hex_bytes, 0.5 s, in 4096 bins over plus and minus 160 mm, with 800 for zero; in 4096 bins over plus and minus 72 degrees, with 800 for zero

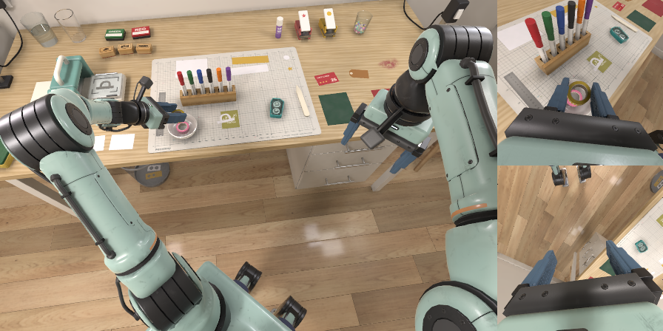R 239 451 266, 0 100 0, -79 0 61, 94. L -226 681 542, 57 64 51, 67 0 -74, 42. Camera 1528, 0 89 46, 100 0 0

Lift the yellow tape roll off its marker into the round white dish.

80080080080080080000078F80186E800800800960
